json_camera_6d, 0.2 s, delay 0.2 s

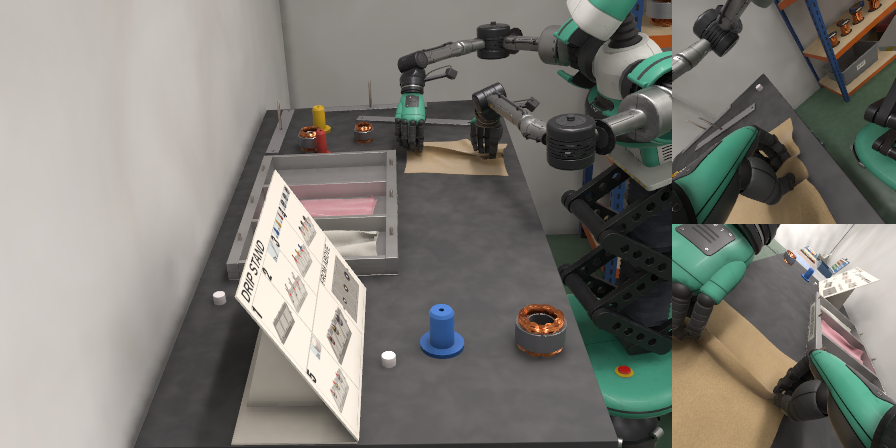R 215 -203 2110, 7 89 45, -14 46 -88, 0, tips 15 40 124, 21 51 126, 3 49 125, -13 47 122, -28 48 109. L 402 -178 2069, 7 87 49, -14 49 -86, 16, tips 15 -35 123, 21 -68 126, 4 -64 125, -12 -61 122, -27 -63 109. Base. Camera 845, -7 -88 -46
{"right": {"position": [0.215, -0.203, 2.110], "rotation": [0.988, 0.004, -0.156, -0.141, 0.455, -0.879], "gripper": 0.000, "thumb": [0.015, 0.040, 0.124], "index": [0.021, 0.051, 0.126], "middle": [0.003, 0.049, 0.125], "ring": [-0.013, 0.047, 0.122], "little": [-0.028, 0.048, 0.109]}, "left": {"position": [0.402, -0.178, 2.069], "rotation": [0.988, 0.006, -0.152, -0.136, 0.492, -0.860], "gripper": 0.016, "thumb": [0.015, -0.035, 0.123], "index": [0.021, -0.068, 0.126], "middle": [0.004, -0.064, 0.125], "ring": [-0.012, -0.061, 0.122], "little": [-0.027, -0.063, 0.109]}, "base": [0.000, 0.000, 0.000]}

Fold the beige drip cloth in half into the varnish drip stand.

{"right": {"position": [0.214, -0.202, 2.110], "rotation": [0.988, 0.003, -0.157, -0.141, 0.455, -0.879], "gripper": 0.000, "thumb": [0.020, 0.075, 0.106], "index": [0.019, 0.031, 0.116], "middle": [0.005, 0.040, 0.120], "ring": [-0.013, 0.047, 0.122], "little": [-0.028, 0.049, 0.109]}, "left": {"position": [0.401, -0.171, 2.066], "rotation": [0.988, 0.002, -0.153, -0.135, 0.485, -0.864], "gripper": 0.000, "thumb": [0.019, -0.064, 0.110], "index": [0.020, -0.048, 0.119], "middle": [0.004, -0.056, 0.122], "ring": [-0.012, -0.060, 0.122], "little": [-0.027, -0.062, 0.109]}, "base": [0.000, 0.000, 0.000]}
